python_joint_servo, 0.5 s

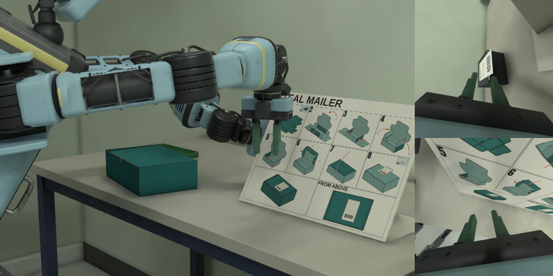R joints 129 13 -93 63 98 -93 -8, 620 -81 929, -1 0 -100, 85 -53 0, 34. L joints 125 26 -118 83 5 -47 21, 766 140 889, 95 -10 -28, -28 3 -96, 30. Torso joints 345. Base. Camera 189 -1520 1235, 19 96 -18, 98 -20 -1
right.servo_j([2.257, 0.228, -1.625, 1.107, 1.706, -1.617, -0.131])
right.gripper.move(0.034)
left.servo_j([2.174, 0.446, -2.061, 1.454, 0.088, -0.820, 0.361])
left.gripper.move(0.030)
torso.move(0.345)
base.move(0.000, 0.000, 0.000)

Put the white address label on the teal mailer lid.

right.servo_j([2.258, 0.228, -1.625, 1.107, 1.707, -1.618, -0.131])
left.servo_j([2.009, 0.316, -2.023, 1.179, -0.226, -0.794, 0.558])
